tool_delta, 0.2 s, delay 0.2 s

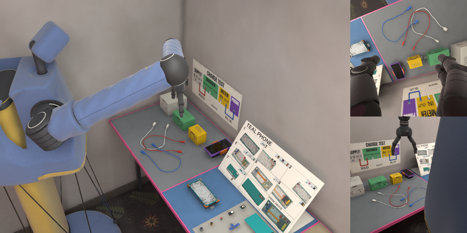R 18 1116 1541, 0 100 0, -17 0 99, 147, tips 0 -86 177, 15 84 179, -15 84 179. Camera 1447, 0 62 79, 100 0 0

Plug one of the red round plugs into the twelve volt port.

R497506500500500500470t500513499i500481499m500481499
